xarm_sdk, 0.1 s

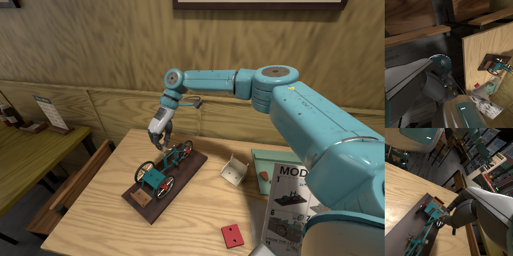R 532 -202 196, -1 3 -100, -26 96 3, 1, tips 16 36 124, 16 58 125, 6 45 63. L 418 365 247, -30 -95 0, 0 0 100, 9, tips 15 -30 124, 15 -64 126, 6 -43 74. Base. Head -36 39. Camera 146 -50 593, 63 -46 -62, -59 -81 0
right.set_servo_cartesian([531.5, -201.9, 196.2, 178.5, 0.0, -164.8])
right.set_gripper_position(8)
right.move_thumb(15.8, 35.6, 124.1)
right.move_index(16.1, 57.9, 125.3)
right.move_middle(6.5, 45.0, 62.9)
left.set_servo_cartesian([417.5, 365.0, 247.5, 89.8, -0.1, -17.6])
left.set_gripper_position(80)
left.move_thumb(14.9, -29.6, 124.2)
left.move_index(15.4, -63.9, 125.9)
left.move_middle(5.8, -43.4, 74.0)
base.move(0.0, 0.0, 0.0)
head.move(-35.9, 38.5)

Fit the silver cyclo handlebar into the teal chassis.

right.set_servo_cartesian([531.6, -202.0, 194.7, 178.7, 0.2, -164.3])
right.set_gripper_position(0)
right.move_thumb(19.0, 58.6, 115.1)
right.move_index(20.0, 35.8, 115.5)
right.move_middle(6.4, 45.2, 63.0)
left.set_gripper_position(75)
left.move_thumb(15.0, -29.6, 123.9)
left.move_index(15.3, -63.7, 125.5)
left.move_middle(5.7, -43.5, 74.1)
base.move(-0.1, -0.1, 0.0)
head.move(-35.8, 38.5)
